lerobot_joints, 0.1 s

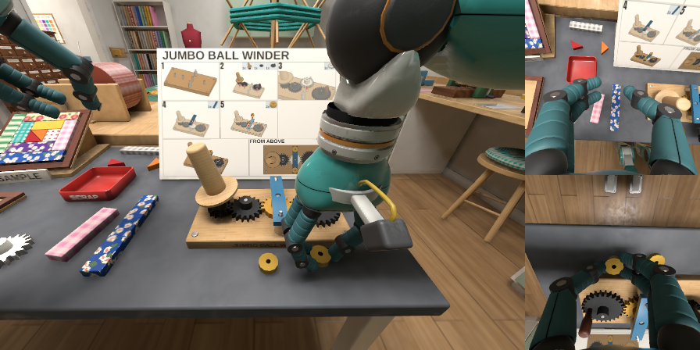R joints 69 42 -68 117 69 -91 -9, 353 -78 34, 0 0 -100, -9 100 0, 16, tips 0 -17 145, 12 17 146, -12 16 146. L joints 49 66 -26 137 -127 97 -24, 449 246 204, 59 1 -81, 2 -100 1, 31, tips 0 24 145, 12 -24 147, -12 -24 147. Torso joints 476. Base. Head 0 32. Camera 198 0 251, 85 0 -53, 0 -100 0
{"right_j1.pos": 69.1, "right_j2.pos": 42.0, "right_j3.pos": -68.3, "right_j4.pos": 116.9, "right_j5.pos": 69.1, "right_j6.pos": -91.3, "right_j7.pos": -8.7, "right_grip.pos": 13, "right_thumb_x.pos": 0.0, "right_thumb_y.pos": -16.9, "right_thumb_z.pos": 145.3, "right_index_x.pos": 11.5, "right_index_y.pos": 16.5, "right_index_z.pos": 146.5, "right_middle_x.pos": -11.5, "right_middle_y.pos": 16.4, "right_middle_z.pos": 146.1, "left_j1.pos": 48.6, "left_j2.pos": 66.1, "left_j3.pos": -25.7, "left_j4.pos": 136.7, "left_j5.pos": -126.7, "left_j6.pos": 96.8, "left_j7.pos": -24.1, "left_grip.pos": 25, "left_thumb_x.pos": 0.0, "left_thumb_y.pos": 24.4, "left_thumb_z.pos": 145.4, "left_index_x.pos": 11.5, "left_index_y.pos": -23.7, "left_index_z.pos": 146.7, "left_middle_x.pos": -11.5, "left_middle_y.pos": -23.7, "left_middle_z.pos": 146.7, "t1.pos": 476.3, "forward.pos": 0.0, "left.pos": 0.0, "turn_left.pos": 0.0, "pan.pos": 0.1, "tilt.pos": 32.2}

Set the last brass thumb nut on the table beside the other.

{"right_j1.pos": 67.7, "right_j2.pos": 41.6, "right_j3.pos": -68.7, "right_j4.pos": 116.0, "right_j5.pos": 67.6, "right_j6.pos": -90.6, "right_j7.pos": -5.7, "right_grip.pos": 1, "right_thumb_x.pos": 0.0, "right_thumb_y.pos": -8.5, "right_thumb_z.pos": 142.0, "right_index_x.pos": 11.5, "right_index_y.pos": 9.0, "right_index_z.pos": 144.0, "right_middle_x.pos": -11.5, "right_middle_y.pos": 10.3, "right_middle_z.pos": 144.1, "left_j1.pos": 48.6, "left_j2.pos": 66.1, "left_j3.pos": -25.7, "left_j4.pos": 136.7, "left_j5.pos": -126.7, "left_j6.pos": 96.8, "left_j7.pos": -24.1, "left_grip.pos": 25, "left_thumb_x.pos": 0.0, "left_thumb_y.pos": 24.7, "left_thumb_z.pos": 145.5, "left_index_x.pos": 11.5, "left_index_y.pos": -24.1, "left_index_z.pos": 146.8, "left_middle_x.pos": -11.5, "left_middle_y.pos": -24.1, "left_middle_z.pos": 146.8, "t1.pos": 476.3, "forward.pos": 0.0, "left.pos": -0.2, "turn_left.pos": 0.0, "pan.pos": 0.1, "tilt.pos": 32.2}
